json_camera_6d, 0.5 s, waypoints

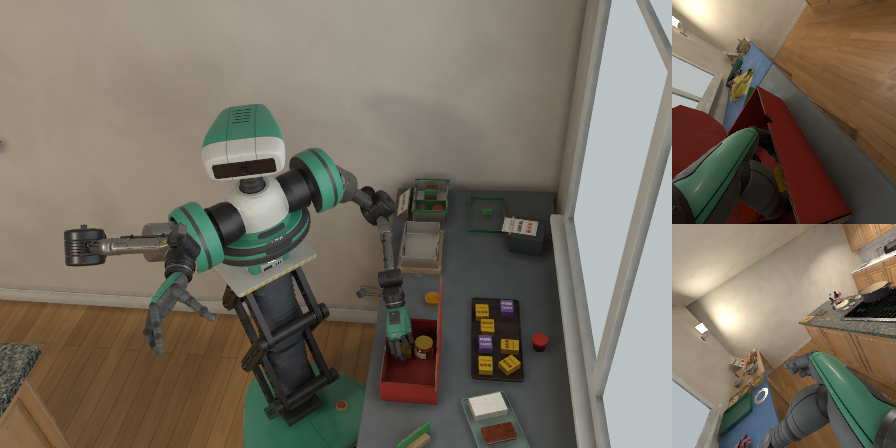R -305 215 1324, 59 69 -42, -80 41 -44, 96, tips 15 -12 123, 21 106 124, 4 106 125, -13 107 122, -28 104 102. L 203 376 1995, 37 74 56, 18 -65 74, 48, tips 15 -15 125, 24 -78 125, 6 -79 126, -10 -40 66, -22 -39 60. Base. Camera 1607, -10 -76 -64
{"right": {"position": [-0.305, 0.215, 1.324], "rotation": [0.130, -0.597, -0.792, -0.797, 0.412, -0.442], "gripper": 0.096, "thumb": [0.015, -0.012, 0.123], "index": [0.021, 0.106, 0.124], "middle": [0.004, 0.106, 0.125], "ring": [-0.013, 0.107, 0.122], "little": [-0.028, 0.104, 0.102]}, "left": {"position": [0.203, 0.376, 1.995], "rotation": [-0.911, 0.178, 0.371, 0.177, -0.645, 0.743], "gripper": 0.048, "thumb": [0.015, -0.015, 0.125], "index": [0.024, -0.078, 0.125], "middle": [0.006, -0.079, 0.126], "ring": [-0.010, -0.040, 0.066], "little": [-0.022, -0.039, 0.060]}, "base": [0.000, 0.000, 0.000]}

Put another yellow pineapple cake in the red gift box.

{"right": {"position": [-0.305, 0.215, 1.324], "rotation": [0.130, -0.597, -0.792, -0.797, 0.412, -0.442], "gripper": 0.096, "thumb": [0.015, -0.012, 0.123], "index": [0.021, 0.106, 0.124], "middle": [0.004, 0.106, 0.125], "ring": [-0.013, 0.107, 0.122], "little": [-0.028, 0.104, 0.102]}, "left": {"position": [0.205, 0.304, 1.942], "rotation": [-0.950, 0.207, 0.232, 0.059, -0.614, 0.787], "gripper": 0.054, "thumb": [0.015, -0.012, 0.125], "index": [0.024, -0.081, 0.125], "middle": [0.006, -0.082, 0.126], "ring": [-0.010, -0.040, 0.066], "little": [-0.021, -0.039, 0.060]}, "base": [0.000, 0.000, 0.000]}
